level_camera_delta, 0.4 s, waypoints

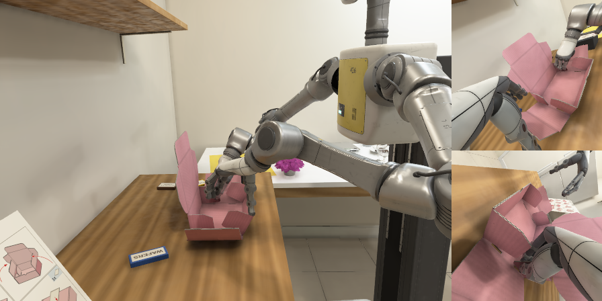R -58 451 1101, -48 88 7, -14 0 -99, 0, tips 17 41 133, 23 54 134, 7 55 134, -11 56 131. L 5 332 771, -11 98 16, 79 19 -58, 104, tips 9 9 133, 25 -112 135, 6 -111 136, -11 -112 131. Base. Camera 489, -1 25 97, 100 5 0

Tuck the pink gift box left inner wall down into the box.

R500506502500501499501t501533483i498482490m499492496r499496498 L522521457502465502496t500495501i500504501m500501500r500500500 B500500500
